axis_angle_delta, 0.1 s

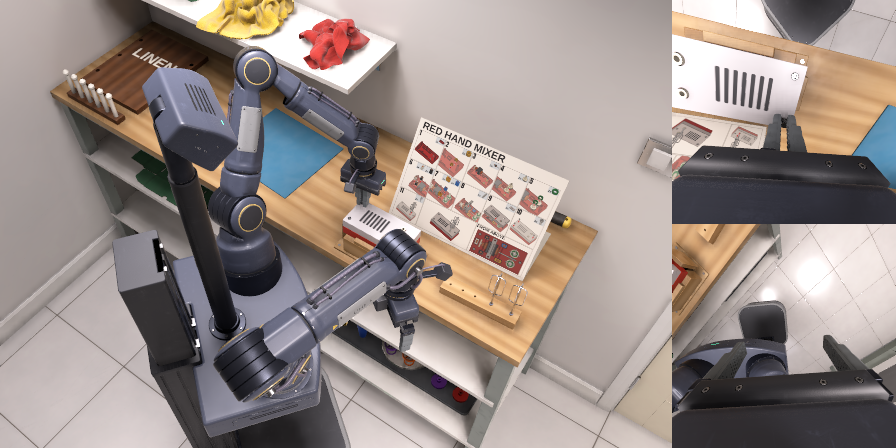R 296 -241 346, 0 0 -100, -1 -100 0, 110. L 396 240 133, 0 0 -100, -69 72 0, 8. Base. Camera 17 -838 1484, 17 60 -79, 95 -30 -2

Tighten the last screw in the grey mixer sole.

right position: 0.0 0.0 0.0
left position: 0.0 0.0 0.1; rotation: 0.00 0.00 -1.00 28.0; gripper: 0.0
base: 0.0 0.0 0.0
